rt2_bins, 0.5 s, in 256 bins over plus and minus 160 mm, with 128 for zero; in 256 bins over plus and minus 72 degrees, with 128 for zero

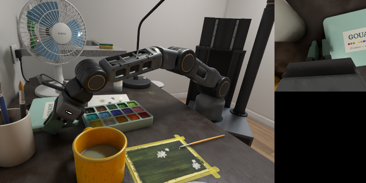R 648 -431 25, 36 -49 -79, -73 -67 8, 15. Camera 936 -61 298, -87 -34 -35, -39 92 7

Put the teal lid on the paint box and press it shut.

0 138 138 127 128 128 128 218
